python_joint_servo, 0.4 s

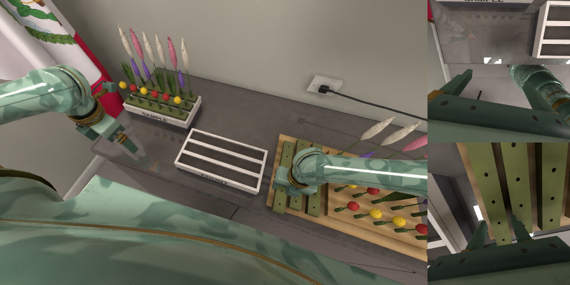R joints 76 36 -117 111 78 -73 109, 342 -162 42, 1 0 -100, -3 -100 0, 51. L joints -35 76 24 139 100 -101 59, 276 373 203, 6 -1 -100, -24 -97 0, 110. Torso joints 385. Base. Camera 114 21 640, 48 16 -86, 31 -95 0
right.servo_j([1.326, 0.632, -2.047, 1.930, 1.369, -1.274, 1.895])
right.gripper.move(0.051)
left.servo_j([-0.616, 1.329, 0.423, 2.424, 1.742, -1.762, 1.033])
left.gripper.move(0.110)
torso.move(0.385)
base.move(0.000, 0.000, 0.000)

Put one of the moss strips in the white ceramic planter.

right.servo_j([1.318, 0.629, -2.046, 1.921, 1.363, -1.269, 1.890])
